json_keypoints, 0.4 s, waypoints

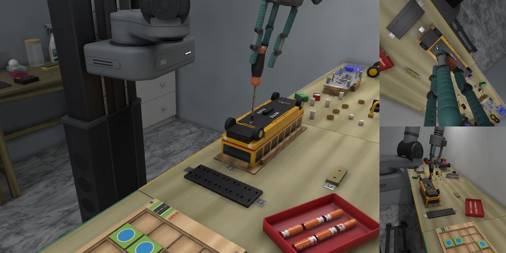R 388 80 286, -21 1 -98, -97 15 21, 37. Base. Camera 609 -688 461, -44 79 -42, 87 49 0
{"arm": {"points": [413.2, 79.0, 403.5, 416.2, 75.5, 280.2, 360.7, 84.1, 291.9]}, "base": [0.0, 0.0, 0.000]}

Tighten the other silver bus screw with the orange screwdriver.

{"arm": {"points": [399.9, 109.3, 403.4, 391.1, 97.1, 283.9, 377.3, 83.3, 288.0]}}
